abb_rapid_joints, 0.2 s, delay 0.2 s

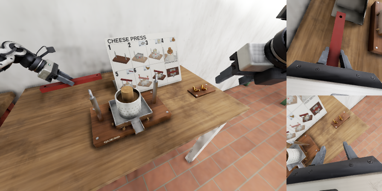R joints 86 59 -53 132 -103 104 65, 410 -220 225, 57 1 -82, 1 -100 0, 56. L joints 76 64 -69 59 -66 78 -66, 547 428 87, 33 -51 -79, -84 -54 0, 33. Torso joints 310. Base. Head 6 41. Camera 124 9 392, 75 8 -66, 10 -99 0
T_ROB_R: MoveAbsJ [85.9,58.6,-53.0,132.1,-102.8,104.0,65.2], vmax, fine, tool0;
T_ROB_R: g_MoveTo 56.2;
T_ROB_L: MoveAbsJ [75.9,64.1,-68.6,59.2,-65.8,77.6,-66.0], vmax, fine, tool0;
T_ROB_L: g_MoveTo 33.2;
Set_torso [310.3];
Set_base [0.0,0.0,0.0];
Set_head [5.8,41.0];

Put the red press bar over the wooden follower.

T_ROB_L: MoveAbsJ [76.3,75.3,-66.7,87.6,-65.8,73.8,-48.9], vmax, fine, tool0;
T_ROB_L: g_MoveTo 23.3;
Set_base [-0.1,0.0,0.0];
